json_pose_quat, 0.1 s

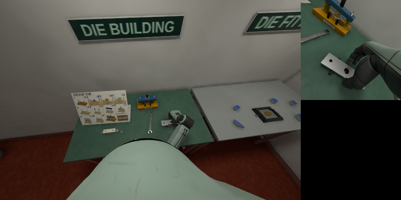R 478 -235 44, 0 0 -100, 100 3 0, 62, tips 19 16 149, 31 97 150, 8 97 150, -13 48 79. Base. Head -6 52. Camera 105 -8 846, 61 -6 -79, -10 -99 0
{"arm": {"position": [0.478, -0.235, 0.044], "rotation": [0.001, 0.697, 0.717, 0.000], "gripper": 0.062, "thumb": [0.019, 0.016, 0.149], "index": [0.031, 0.097, 0.150], "middle": [0.008, 0.097, 0.150], "ring": [-0.013, 0.048, 0.079]}, "base": [0.000, 0.000, 0.000], "head": [-0.101, 0.909]}

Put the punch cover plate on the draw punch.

{"arm": {"position": [0.478, -0.235, 0.040], "rotation": [0.001, 0.697, 0.717, -0.001], "thumb": [0.020, 0.016, 0.148], "ring": [-0.014, 0.049, 0.079]}}
